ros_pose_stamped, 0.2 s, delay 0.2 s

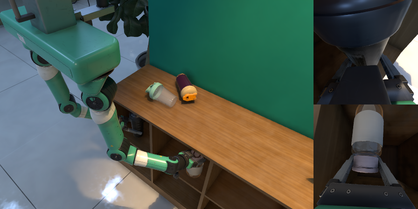R 355 -424 548, 85 -6 -52, 7 100 0, 67. L 334 0 454, 64 -55 -53, -64 -76 1, 73. Base. Camera -308 -756 1552, 54 51 -67, 69 -73 0
right_pose: {position: {x: 0.3551, y: -0.4242, z: 0.5485}, orientation: {x: 0.032, y: 0.870, z: -0.017, w: 0.491}}
right_gripper: {position: 0.0672}
left_pose: {position: {x: 0.3344, y: 0.0001, z: 0.4538}, orientation: {x: 0.822, y: -0.297, z: 0.454, w: 0.171}}
left_gripper: {position: 0.0733}
base: {forward: 0.0000, left: 0.0000, turn_left: 0.000}

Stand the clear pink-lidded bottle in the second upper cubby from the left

right_pose: {position: {x: 0.3873, y: -0.4172, z: 0.5270}, orientation: {x: 0.034, y: 0.871, z: -0.016, w: 0.490}}
right_gripper: {position: 0.0574}
left_pose: {position: {x: 0.3533, y: 0.0036, z: 0.4362}, orientation: {x: 0.825, y: -0.296, z: 0.453, w: 0.164}}
left_gripper: {position: 0.0639}
base: {forward: 0.0000, left: -0.0001, turn_left: 0.000}
